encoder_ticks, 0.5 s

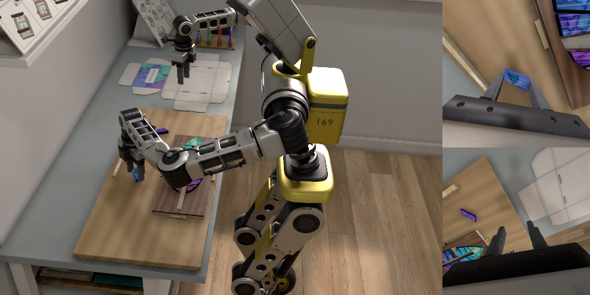R joints 102 80 -105 106 92 -87 -137, 390 -402 169, 0 0 -100, -29 -96 0, 45. L joints 69 12 -80 71 -112 88 103, 495 31 52, 0 0 -100, -71 70 0, 51. Torso joints 429. Base. Camera 180 1257 1097, 3 -80 -60, -100 -6 3
3211,2953,858,3254,3089,1059,489,45,2828,2183,1138,2857,777,3052,3222,51,429,0,0,2048

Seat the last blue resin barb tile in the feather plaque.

3212,2953,858,3255,3089,1059,489,45,2867,2187,1109,2963,817,3079,2924,49,428,0,0,2048
